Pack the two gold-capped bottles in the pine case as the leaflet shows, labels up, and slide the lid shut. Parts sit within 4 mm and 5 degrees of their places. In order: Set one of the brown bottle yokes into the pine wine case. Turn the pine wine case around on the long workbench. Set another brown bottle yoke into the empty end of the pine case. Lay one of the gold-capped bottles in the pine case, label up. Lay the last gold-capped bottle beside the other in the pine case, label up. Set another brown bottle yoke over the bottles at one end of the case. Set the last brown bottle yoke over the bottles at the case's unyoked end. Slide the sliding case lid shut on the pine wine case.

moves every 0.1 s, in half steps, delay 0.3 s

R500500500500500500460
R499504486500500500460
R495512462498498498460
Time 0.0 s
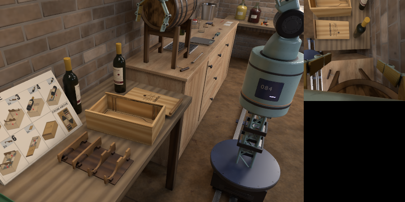C530 R503587614479598497421485559176e603423590

R492522433496496497460
R490530411494496497460
R491534397494496497460
R490534392494494497460
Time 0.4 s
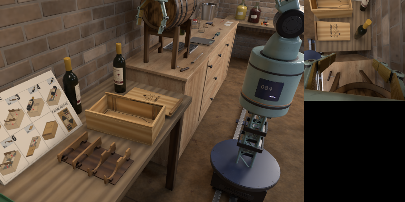C530 R502589606480598495420487559137e600424587

R487534394494494497460
R487532396494494497460
R487532396493494497460
R489532394493494497470
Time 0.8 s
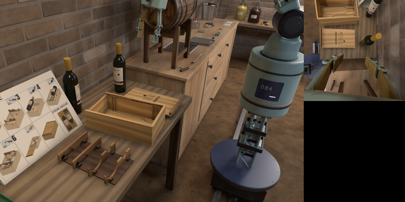C530 R500597584483598492418490556080e593427578

R489532394492496499500
R487534394494496499500
R487534394494494499500
R489534394494494499500
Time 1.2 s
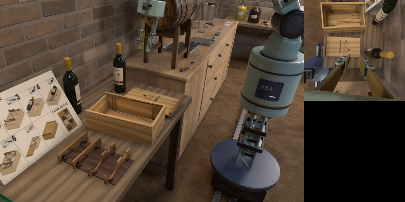C530 R497604561486598489416494553036e586432567

R489534394492496499500
R487532394492496500500
R487532396494496501500
R487532396494496501500
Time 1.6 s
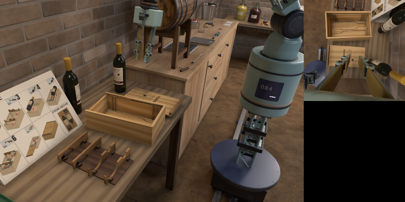C530 R494611539488598487414497551036e579437556

R487534394494496501500
R487534396494496501500
R489534394494496501500
R486532393493496503500
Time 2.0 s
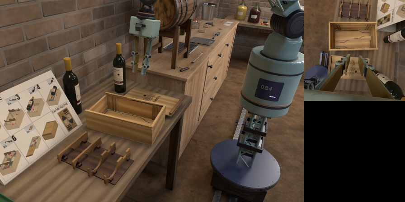C530 R492619514490598484412499548036e574443543

R487534394493498503500
R487532394493498503500
R487534394493498503500
R487532394491498502500
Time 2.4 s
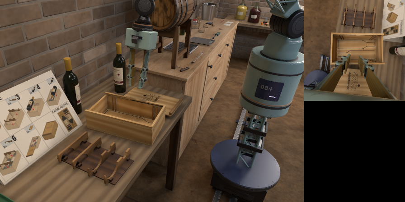C530 R489626494490598482411499546036e569451530

R487532394491498504500
R485532395
R487532394493500505500
R487534394491500504500
